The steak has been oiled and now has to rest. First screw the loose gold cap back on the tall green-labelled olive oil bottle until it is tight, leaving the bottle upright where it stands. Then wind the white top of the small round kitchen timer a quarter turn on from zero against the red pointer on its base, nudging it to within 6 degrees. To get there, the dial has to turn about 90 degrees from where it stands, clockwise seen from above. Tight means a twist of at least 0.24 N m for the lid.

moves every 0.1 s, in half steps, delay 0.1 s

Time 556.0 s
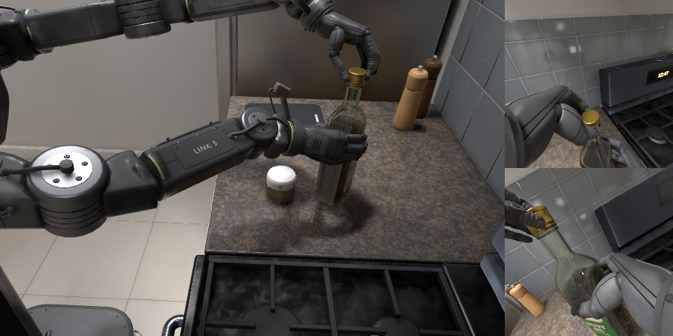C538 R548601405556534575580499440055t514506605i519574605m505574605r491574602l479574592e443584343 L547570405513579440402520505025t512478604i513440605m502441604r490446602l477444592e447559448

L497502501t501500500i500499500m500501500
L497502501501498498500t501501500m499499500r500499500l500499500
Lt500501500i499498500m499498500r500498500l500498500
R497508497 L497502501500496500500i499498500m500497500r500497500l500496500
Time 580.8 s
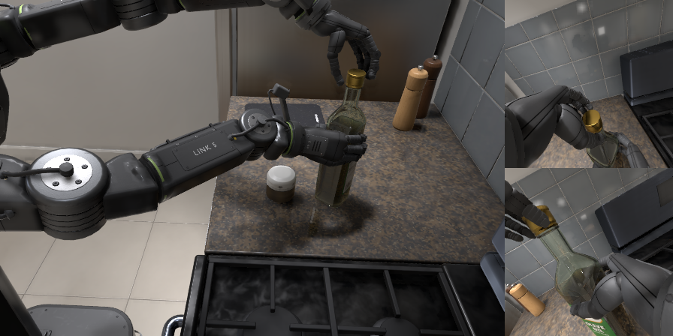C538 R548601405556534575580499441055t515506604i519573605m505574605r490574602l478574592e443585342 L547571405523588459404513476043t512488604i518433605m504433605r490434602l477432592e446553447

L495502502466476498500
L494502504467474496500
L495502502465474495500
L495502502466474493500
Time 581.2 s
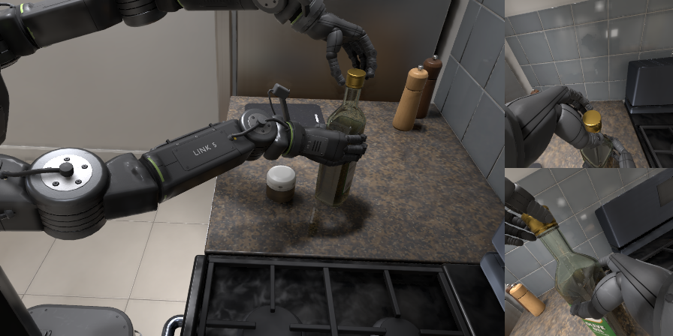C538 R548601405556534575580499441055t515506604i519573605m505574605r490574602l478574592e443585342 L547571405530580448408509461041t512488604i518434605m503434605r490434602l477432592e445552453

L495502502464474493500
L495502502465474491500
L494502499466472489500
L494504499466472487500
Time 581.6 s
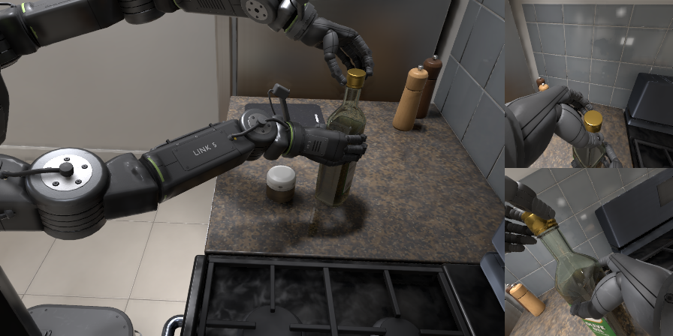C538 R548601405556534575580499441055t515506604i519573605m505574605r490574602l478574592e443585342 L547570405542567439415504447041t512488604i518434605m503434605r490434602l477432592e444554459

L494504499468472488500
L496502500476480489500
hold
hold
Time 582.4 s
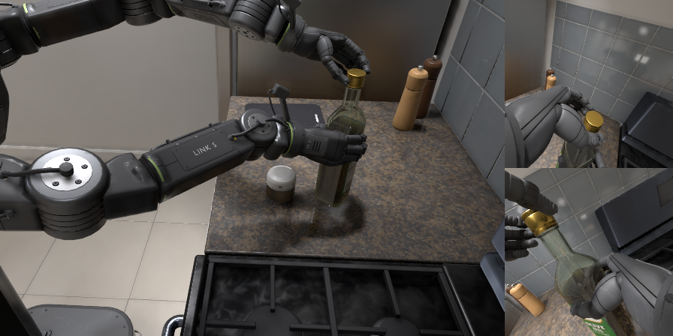C538 R548601405556534575580499441055t515506604i519573605m505574605r490574602l478574592e443585342 L546570405556553436424500435041t512488604i518434605m503434605r490434602l477432592e443556462

hold
L499500497
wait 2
L500500496t500495500i500505500m500506500r500505500l500504500
L501500494500502500500t500489500i500511500m500511500r500511500l500509500
Lt500488500i500512500m500511500r500511500l500510500
L500500496500504500500t501490498i499504499m500502499r500504500l500505500
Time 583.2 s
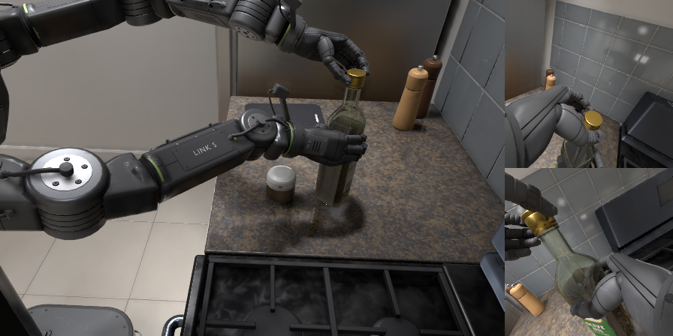C538 R548601405556534575580499441055t515506604i519573605m505574605r490574602l478574592e443585342 L547570405555553436424500435028t512481605i518441606m503441606r490443602l477440592e443556461

Lt503475491i499510496m500505496
L499500497500504500500t505461481i499519493m500510495
Lt505461480i499522492m501513495
L500498500500506500500t505461479i499525491m501517495r500501500l500502500
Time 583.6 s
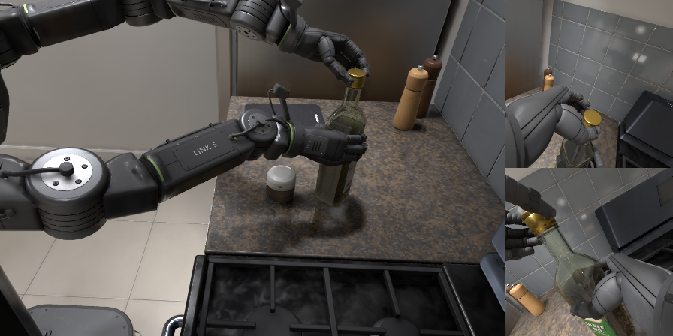C538 R548601405556534575580499441055t515506604i519573605m505574605r490574602l478574592e443585342 L547571404554553434423500436025t513477604i518440605m503439605r489443602l477441592e443556462

L502500501500518500500r500503500l500504500
L502500501502532501500
L503500503500542500500i500525491
L505500504500546500500t505460478r501506498e503518499
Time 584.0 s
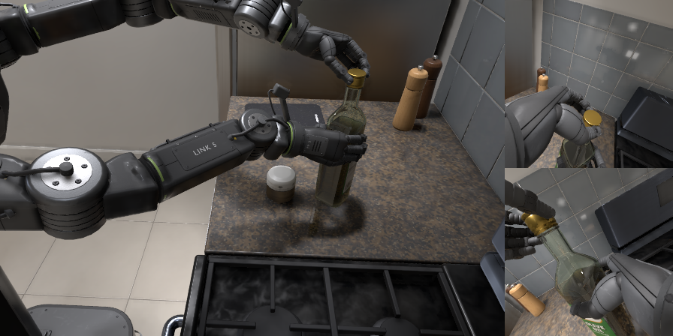C538 R548601405556534575580499440055t515506604i519573605m505574605r490574602l478574592e443585342 L547571404544554428415500447025t514478604i518441605m503440605r489445602l477445592e443557463

L504498502498536499500
hold
Lt501458477i498522492m500512497
Rt499548484l500501500
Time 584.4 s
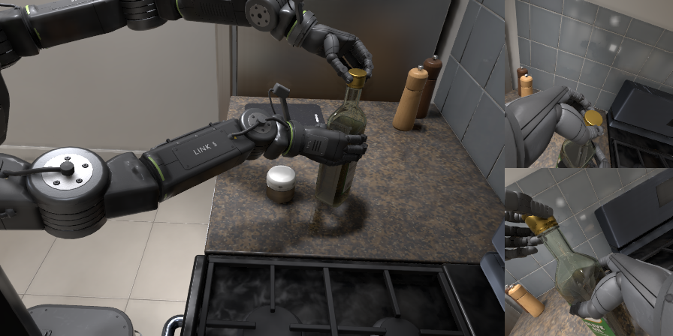C538 R548601405557534575580499440055t516506604i519574605m504574605r490574602l478573592e443585342 L548571405534553423408500460024t516479605i520443605m503442604r490448601l477445592e444559462

hold
Lt500459477i497521492m501512497
Rt498537491i499479498m499489499r500496500 Lt499467486i497516495m501509498r500502500
Rt499513499i500493500m500496500r500498500 Lt499488497i499506499m500503500r500501500
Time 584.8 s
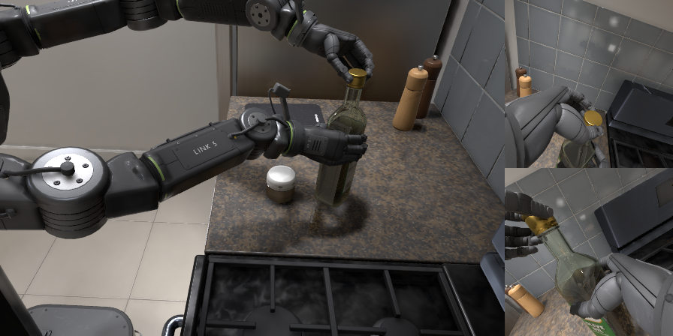C538 R548601405557534575580499440055t516506604i519574605m504574605r490574602l478575592e443585342 L548571405534553422408500460024t515479605i519442605m503442604r490447601l477445592e444559462

R497504497t500499500i500501500m500501500r500501500 Lt501500500i501500500m500499500r500499500l500499500
R496502498t500499500m500501500r500501500l500501500 L494498499500500500500t501501500i501499500r500498500l500498500
R496500498t499499500i499502500m500502500r500502500l500502499 Lt501501500i501498500m500498500r500497500l500497500
R495496498t499499500i500502500m500502500r500503500l500503499 L494498499t501501499i501498500m500498500r500497500l500497500
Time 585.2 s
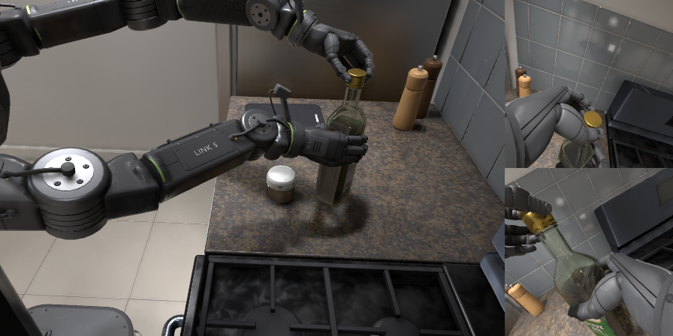C538 R548602405556535575580499440060t517503604i519576605m504576605r490575602l478575592e443585342 L547571405534553422408500460029t516482605i520441605m502440604r490446602l477443592e443558463

R495492496t499496499i500505500m500505500r500506500l500506498 Lt500505499i500494500m500494500r500493500l500493500
R495492496t498489499i499507501m499510500r500511500l499509496 L495498498500498500500t498512499i499489500m501489501r500488501l500489500
R494492493t497487499i499509500m499512500l499511495 L492496503t497515499i498484500m501484501r500486501l500483499
R478494475i499508498r500508500 L482482520505500502500t498516500i498482500m501482501r500483501l500483497
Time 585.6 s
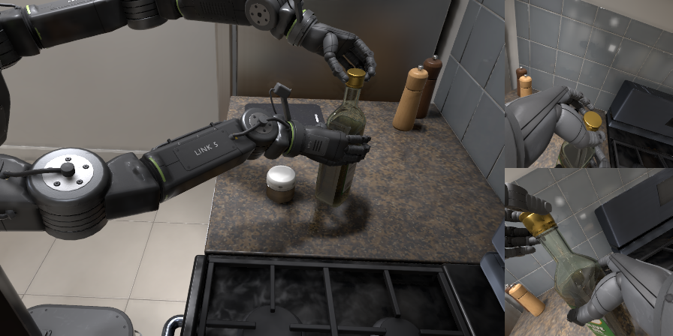C538 R548601405556535575580500440079t514493604i518584606m504585606r490586603l478582589e443585342 L547570405534553423409500460050t514492604i520430605m503429605r490434602l476431592e443558463

R460492451l499506497 L469468541515502507500t499515500i498483500m500482500r500481500l500484495
R443490426e497516376 L448474547527500512500t499514499r500483499l501491496
R435488411e488514365 L428492542536500518500i499494499l500493497
R431486401t500501500e480506364 L415518532543498522500t500504499m500498500r500493499l500495497
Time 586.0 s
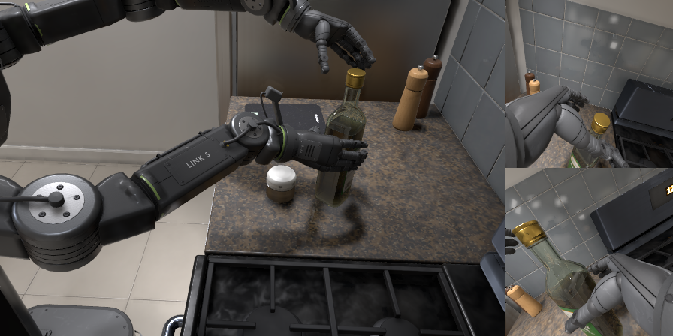C538 R541600396556534575580499440081t513489603i518586605m504589606r490590603l477588586e443587325 L541567412531563429409500459080t513510603i518412605m503411605r490413602l477416588e440554469

R432484397502496501500e470502366 L411534523545498522500
R435482396502494501500e465494373 L410546519547496523500
R438480395500492500500 L409550516548496524500
R440478394 L408550514548496524500
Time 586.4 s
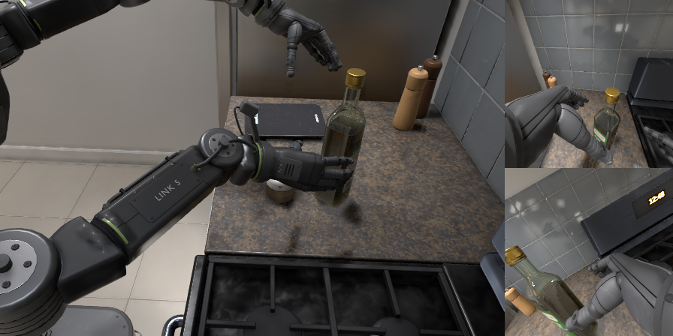C538 R531597380555534576581500441081t513490603i518586605m504589605r490590603l477588586e438587304 L527574416524581447410499457080t513511603i517411604m503411605r490410602l477414587e435549475

R442476395500494500500 L412552511548496524500
R444478400500494500500e446480401 L428566498548496524500e505480480
R447478408500494500500 L451582482547496523500e524488452
R453482420500494500500 L482600463545498522500e542500422
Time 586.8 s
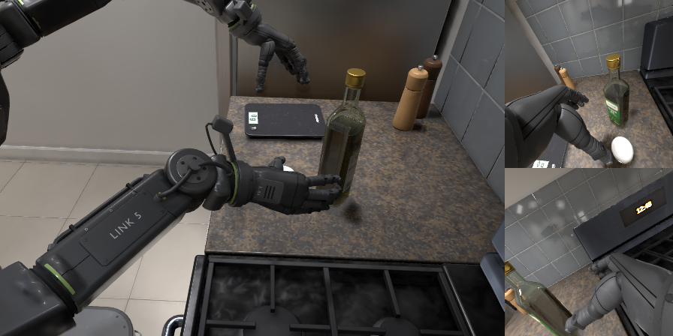C538 R523594364553534577583499444081t513490603i518586605m504589605r490590603l477588586e430584288 L515585417514594470411499455080t513511603i517411604m503411605r490410602l477414587e434545474

R462486433 L506610448541498521500e551508396
R475490454 L519608443536498518500e553514383
R485494476 L523600444531498514500e545522384
L521584453525498509500
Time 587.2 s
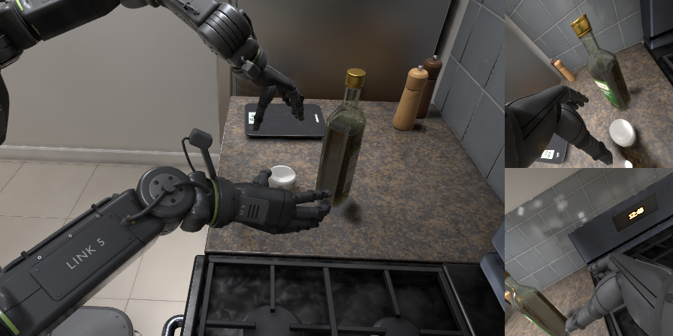C538 R518592355552534578584500445081t513490603i518586605m504589605r490590603l477588586e424582280 L517602409504599490411499454080t513511603i517411604m503411605r490410602l477414587e442547458

L517568462521498507500
L511544474
L504524486
hold
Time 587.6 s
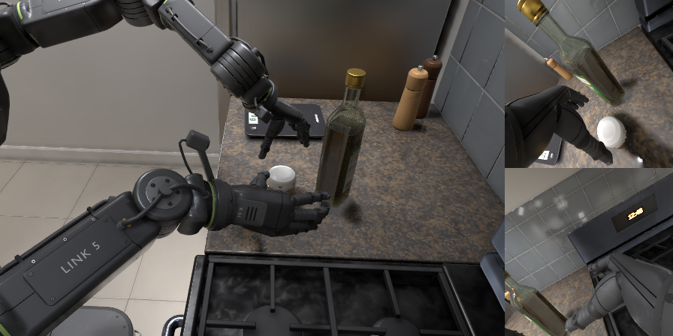C538 R518592355552534579584500445081t513490603i518586605m504589605r490590603l477588586e423582280 L520611405500600499412500453080t513511603i517411604m503411605r490410602l477414587e446551448

hold
L497500501500500500500
hold
hold
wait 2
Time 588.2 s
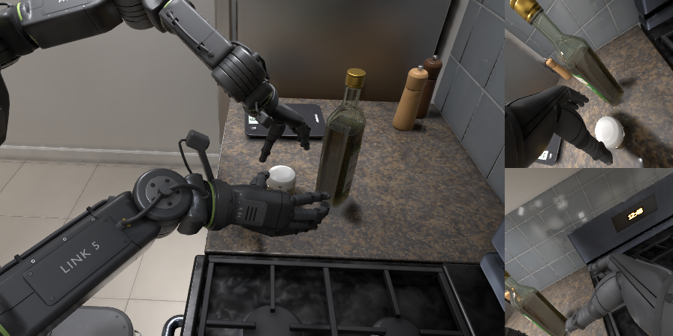C538 R518592355552534579584500445081t513490603i518586605m504589605r490590603l477588586e423582280 L520611404500600500412500453080t513511603i517411604m503411605r490410602l477414587e446551447

L497520503
L497542503
L497560503
L499566502500498500500
L499562502
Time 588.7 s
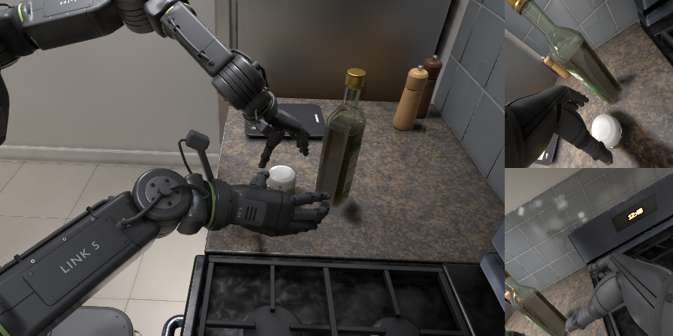C538 R518592355552534579584500445081t513490603i518587605m504589605r490590603l477588586e423582280 L520618404500600500412500453080t513511603i517411604m503411605r490410602l477414587e447555447

L497556501
L497546503e505522489
L497538503
hold
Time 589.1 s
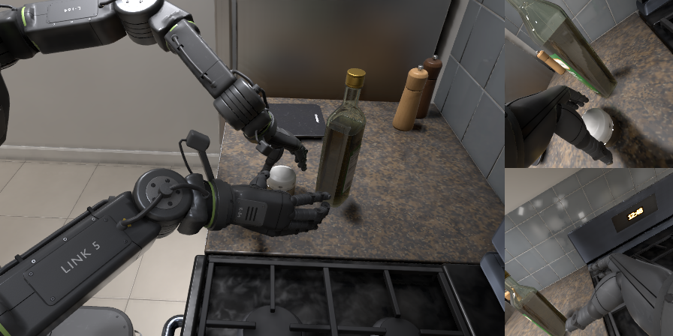C538 R518592355552534579584500445081t513490603i518587605m504589605r490590603l477588586e423582280 L520626404500600500412500452080t513511603i517411604m503411605r490410602l477414587e448559446

L497512501
hold
hold
hold
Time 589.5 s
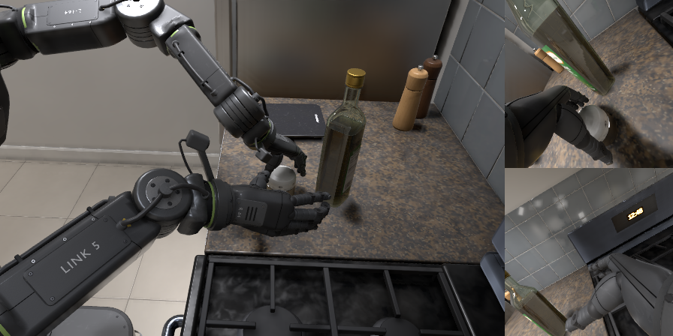C538 R518592355552534579584500445081t513490603i518587605m504589605r490590603l477588586e423582280 L520629404500600500412500452080t513511603i517411604m503411605r490410602l477414587e448560445

hold
hold
hold
L497498503
L496498505
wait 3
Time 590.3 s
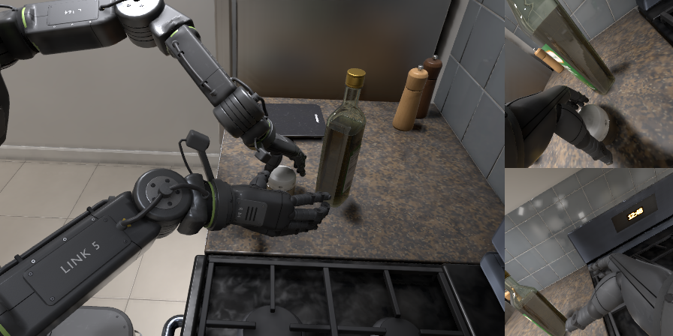C538 R518592355552534579584500445081t513490603i518588605m504589605r490590603l477588586e423582280 L520629405500600500412500452080t513511603i517411604m503411605r490410602l477414587e448560446

L499498502
hold
Lt500494501i500501500m500502500r500503500l499502501
L497498501t500488501i500507501m500507500r500508500l499507503
Lt500484501i500512501m500512500r500513500l500511504
Lt500487500i500513500m500512500r500513500l500511503
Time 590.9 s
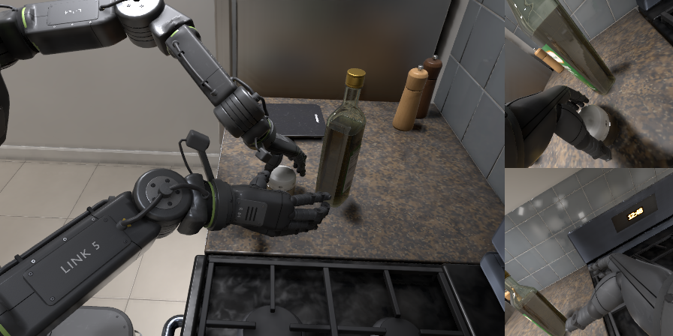C538 R518592355552534579584500445081t513490603i518588605m504589605r490590603l477588586e423582280 L520629405500600500412500452074t513502604i517416605m503415605r490415602l477421590e448560446

Lt499494500i500511500m500512500r500513500l500505501
Lt499494500i500504500m500510500r500506500l499501499
Lt500492500m500501500r500503500l499497498
Lt502471496i500510500m500503499l499496498
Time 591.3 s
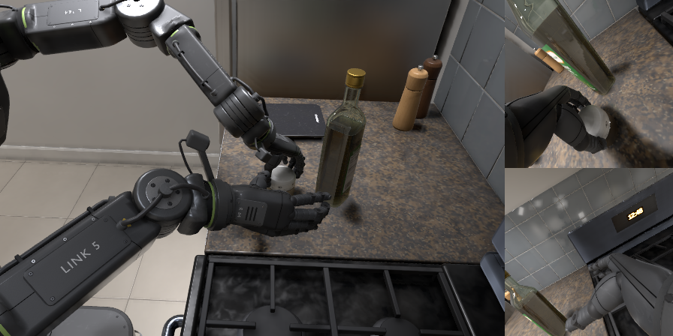C538 R518592355552534579584500445081t513490603i518588605m504589605r490590603l477588586e423582280 L520629405500600500412500452057t513496604i517426605m503426606r490429602l478432593e448560446

Lt504455488i500520498m501508499
Lt504451482i500526496m501513498r500507500
Lt503454483i499527496m501515498
L497506501t503454482i499528495m500517497r500509500l499499499
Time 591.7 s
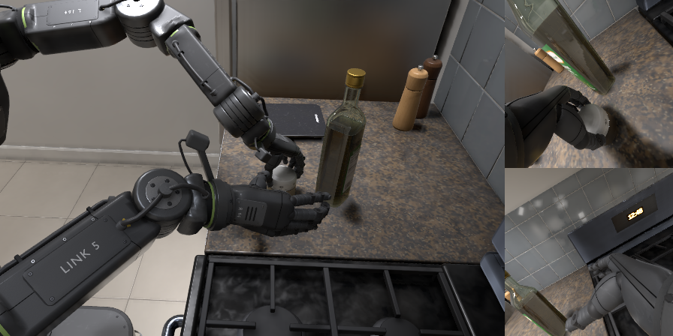C538 R518592355552534579584500445081t513490603i518588605m504589605r490590603l477588586e423582280 L520629405500600500412500452053t514490605i518425605m503423605r489428602l478430593e448560446

L497514501t503456484m500516498l499499499
L497516503500512500500t502460487i499524497m501515498r501507499l499498499
L495516502500528500500t501467491i499519498m501511499r501505500l499497498
L495516502500542500500t500476495i499514499m501508499r501504500l499497498
L495516502499550502500t499482498i499511500m500506500l499497498
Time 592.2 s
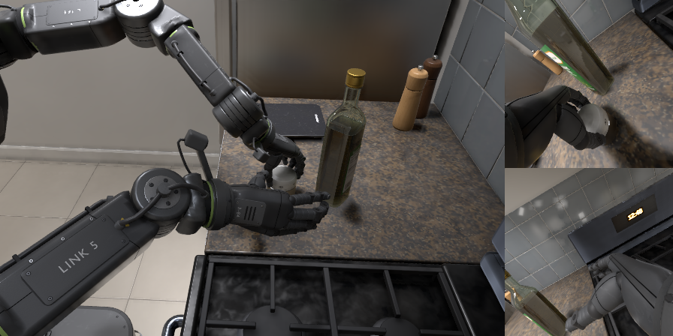C538 R518592355552534579584500445081t513490603i518588605m504589605r490590603l477588586e423582280 L520629405500600500409500459054t514491605i518425605m503423605r489428602l477432593e447560448

L496514500499554502500t499483498i499512500m500507500l499497498
L494514499499554502500t500477497i499515500m500509500l500497498e493502536
L493512501500554500500t501465491i499520498m501512499r501506500l500497498
L493512501500554500500t503454484i499526496m501515498r501507499l499497498
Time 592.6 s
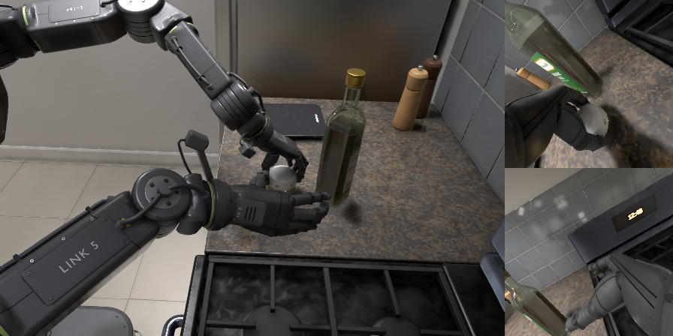C538 R518592355552534579584500445081t513490603i518588605m504589605r490590603l477588586e423582280 L519629405500600500401500486054t513492604i517426605m503424605r489428602l478432593e446560454

L493512501499554502500t504453483i500527496r501508499l499497498
L493512501499554502500t504453482i500528496m501516498l499498498
L493512501499554502500t504454483
L493512501500554500500t503457485i499525496m501515498r502508500
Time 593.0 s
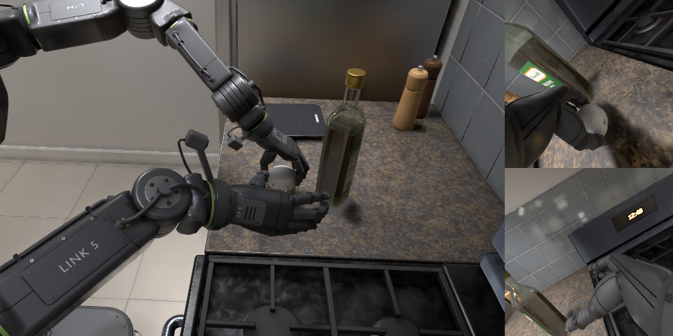C538 R518592355552534579584500445081t513490603i518588605m504589605r490590603l477588586e423582280 L519629405500600500401500515053t513491604i518426605m503424605r489428602l477431593e445561460

L495512502500554500500t502463489i499521498m501512499r502507500
L493512501500554500500t501470493i499517499m501510499r502504500
L493512501499554502500t500477496i499514500m501508500r501503500
L493512501499554502500t501480497i499511500m500507500r501504500
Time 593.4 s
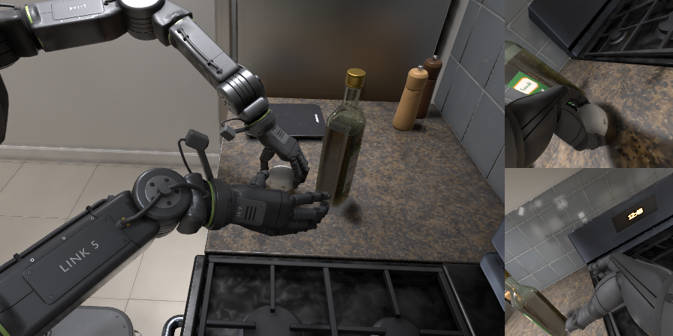C538 R518592355552534579584500445081t513490603i518588605m504589605r490590603l477588586e423582280 L518629405500600500410500543054t512491604i518426605m503423605r489427602l477430591e444564464

L495510502499554502500t501481498
L495510502499554502500t502475496i500515499m500509499r501505500
L495510502499554502500t504463490i500521498m501513499r501507500
L493510501500554500500t505453483i500527496m501516498r501508499
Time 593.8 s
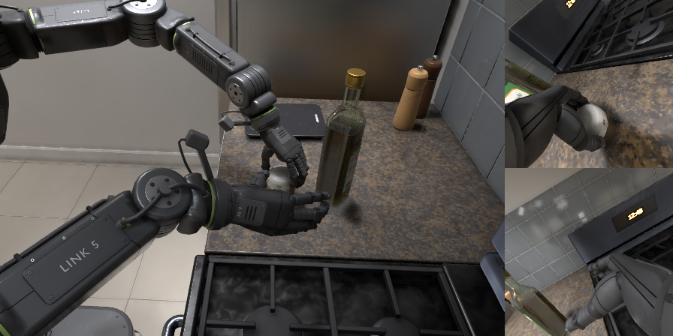C538 R518592355552534579584500445081t513490603i518588605m504589605r490590603l477588586e423582280 L518630405500600500426500567054t512492604i517426605m503424605r489427602l477430591e444570465

L493510501500556500500t506452482
L493510501499554502500i499527496m501516498r501508499
L494510499499542502500t505454483i499526496m501515498
L494510499t503459487i499523497m501514499r501507500
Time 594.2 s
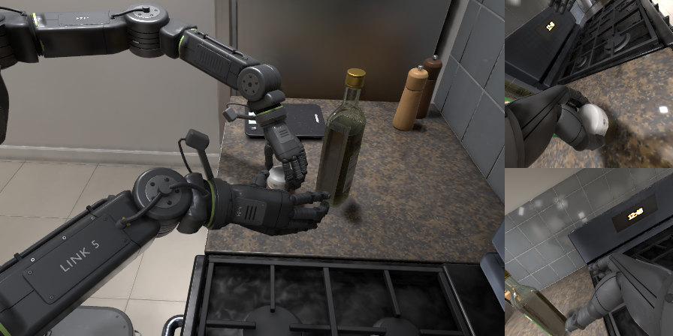C538 R518592355552534579584500445081t513490603i518588605m504589605r490590603l477588586e423582280 L518630406500600501448500586053t513491604i517426605m503424605r489428602l477430591e444576463

Lt502466491i499519498m501511499r501505500
Lt501473495i499515499m501509500r501504500
Lt500480497i500511500m501507500r501503500
Lt501482498i500510500m501506500
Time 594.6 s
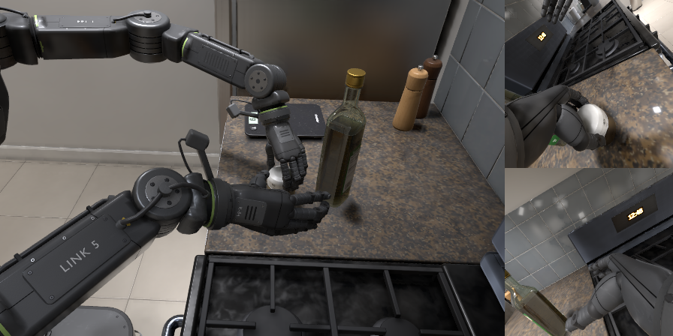C538 R518592355552534579584500445081t513490603i518588605m504589605r490590603l477588586e423582280 L518630406500600500455500589054t513492604i517426605m503424605r489428602l477430591e445576463

L494510499500502500500t501481498m501507500
Le502500496
Lt501484499i500508500m500505500r501503500
L496506500t501494500i500503500m500502500r500501500
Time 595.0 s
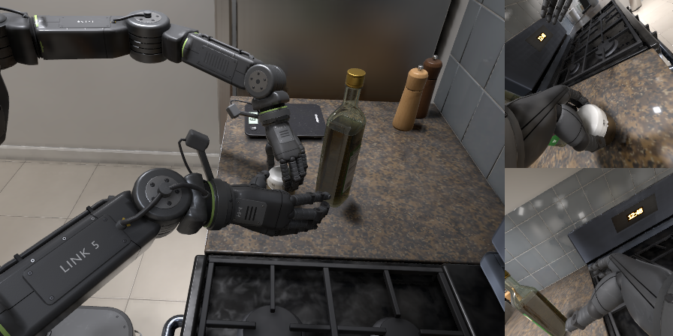C538 R518592355552534579584500445081t513490603i518588605m504589605r490590603l477588586e423582280 L518630406501600500455500589055t512493604i517426605m503424605r489428602l477430591e445576463

L496504500499502502500t500501500i500499500m500499500r500499500
L496502500i500498500m500499500r500499500l500498500
L496498500500504500500t500502500i500498500m500498500r500498500l500497500
L496494500500504500500t500502500i500498500m500497500r500497500l500497500
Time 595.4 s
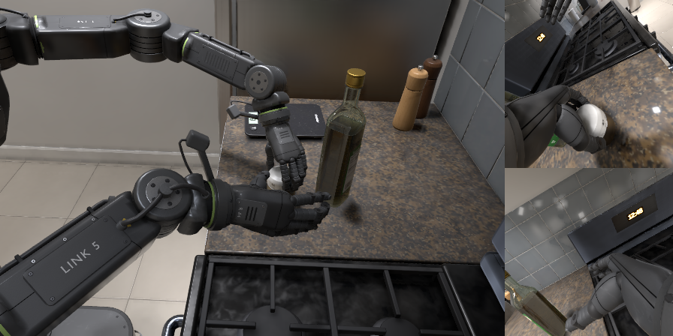C538 R518592355552534579584500445081t513490603i518588605m504589605r490590603l477588586e423582280 L518630406500600500456500590058t512495604i517425605m503423605r489426602l477429591e445576463

L496492500t500506500i500495500m500494500r500494500l501496500
L496492500500504500500t501512500i500493501m500490500r500490500l500491497
L498488499i500493500m501491500r500491500l500491497
L498470499i500495500m501495500l499492496
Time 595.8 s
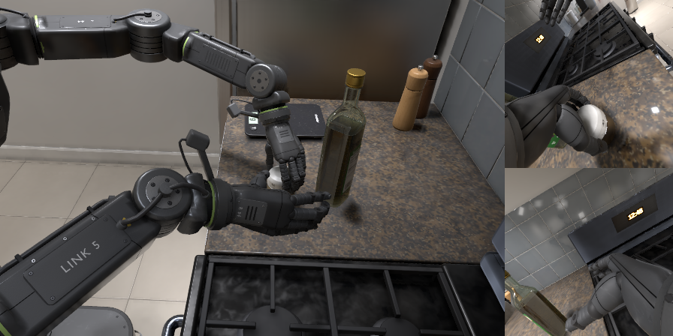C538 R518592355552534579584500445081t513490603i518588605m504589605r490590603l477588586e423582280 L517629406500600500458500591075t512504605i517417606m503414605r489418602l477421590e445576462

L497446501m501500500
L488420503500498500500m500503500
L475404506500494500500
L456404511500488500500e479436547
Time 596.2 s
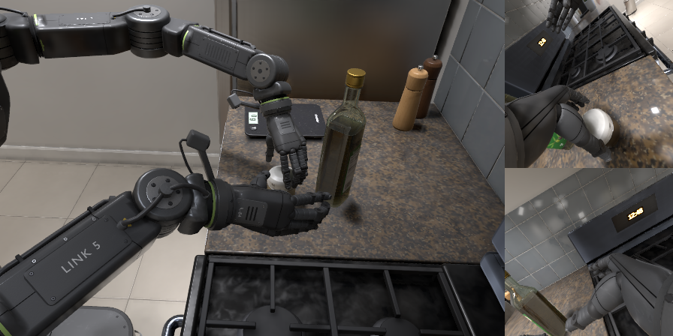C538 R518592355552534579584500445081t513490603i518588605m504589605r490590603l477588586e423582280 L517621406500600500458500591080t513508604i517414605m504414605r489415602l477417588e444571465

L439414514500482500500t500499500e467440564
L429430516500480500500e464446565
L430440514499482502500e463454558
L437450513499484502500
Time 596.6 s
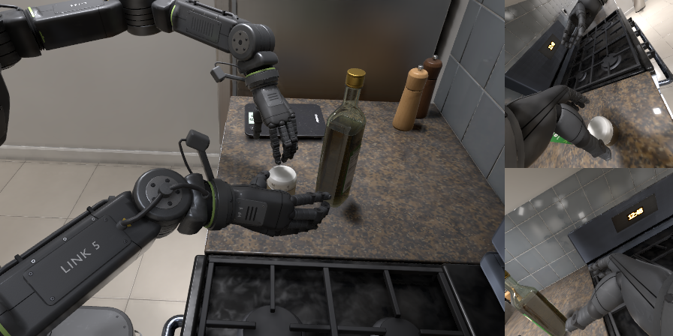C538 R518592355552534579584500445081t513490603i518588605m504589605r490590603l477588586e423582280 L508608408501600500450500586080t513507604i517414605m503414605r489415602l477417588e438561475

L447460511499486502500
L464474506
L479486504
hold
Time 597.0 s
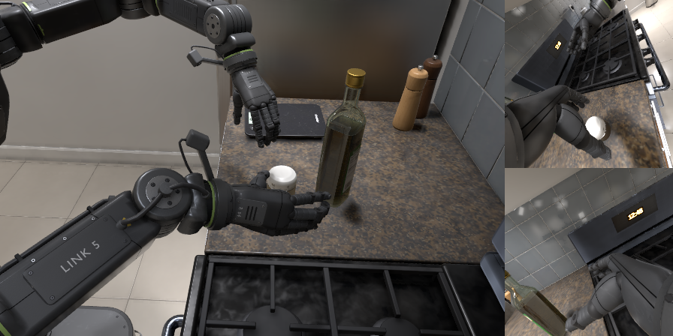C538 R518592355552534579584500445081t513490603i518588605m504589605r490590603l477588586e423582280 L501602409500600500444500583080t513507604i517414605m503414605r489415602l477417588e434557480

hold
hold
hold
hold
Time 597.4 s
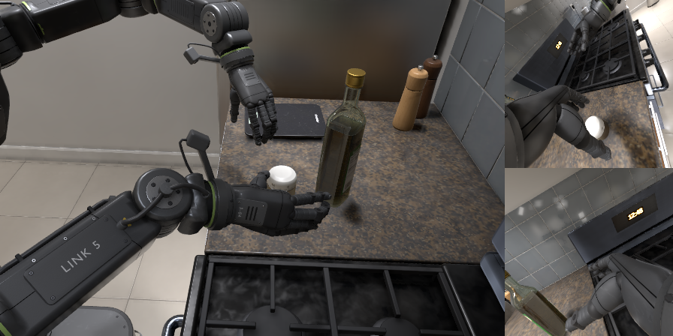C538 R518592355552534579584500445081t513490603i518588605m504589605r490590603l477588586e423582280 L500601409500600500443500582080t513507604i517414605m503414605r489415602l477417588e434557480

hold
hold
hold
hold
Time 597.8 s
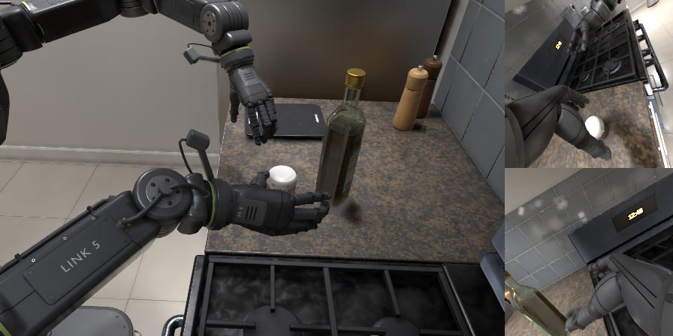C538 R518592355552534579584500445081t513490603i518588605m504589605r490590603l477588586e423582280 L500601409500600500443500582080t513507604i517414605m503414605r489415602l477417588e434557480

hold
hold
hold
hold
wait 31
done
